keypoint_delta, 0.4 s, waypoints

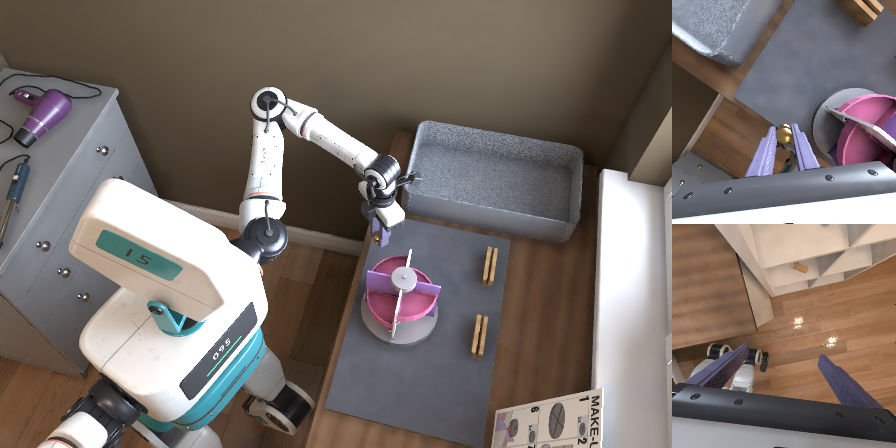R -216 1181 29, 0 100 0, -58 0 -81, 128. L 79 1308 842, 1 100 0, 50 0 -86, 27. Base. Camera 1418, -2 83 56, 100 2 0

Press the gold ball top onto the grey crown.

R500500500 L525391394485500523512500476 B500500500
